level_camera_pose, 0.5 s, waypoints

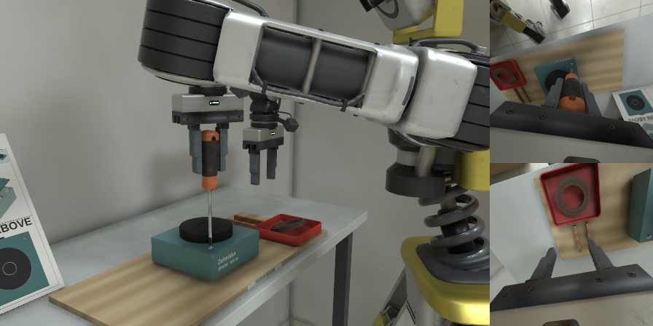R 45 235 1019, 0 100 1, -56 0 -83, 60. L -60 148 730, 0 100 0, -87 0 -49, 33. Base. Camera 368, 0 19 98, 100 0 0
R511559505500600501444500417060 L485537432500600500413500451033 B500500500

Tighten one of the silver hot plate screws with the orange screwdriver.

L484537432501600500509500400023
